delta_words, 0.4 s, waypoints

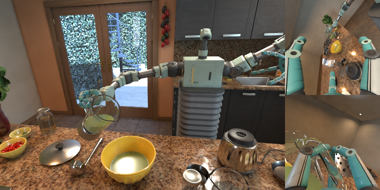R -306 305 719, -28 -22 -93, -95 18 25, 6, tips 0 -17 145, 2 2 143, -12 6 146. L 586 191 779, -98 19 10, 17 42 89, 142, tips 0 82 147, 71 -41 147, -71 -41 147. Camera 666, -1 37 93, 100 3 0

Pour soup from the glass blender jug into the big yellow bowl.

R up 5 away 2 tipaway 2 open 4t500494506i500500500m502503501 L left 1 up 1 away 2 tipaway 0
